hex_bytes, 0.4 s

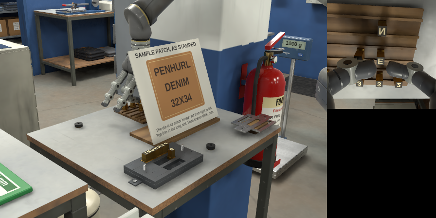R -71 399 1135, 0 100 0, -71 -1 -70, 13, tips 0 -19 158, 30 123 158, 0 17 160, -30 124 157. Base. Camera 446, 0 35 94, 100 -1 0

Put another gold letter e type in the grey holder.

7FE7FC84F7FF80081CE9C800800800800800800800800800800800800800800800
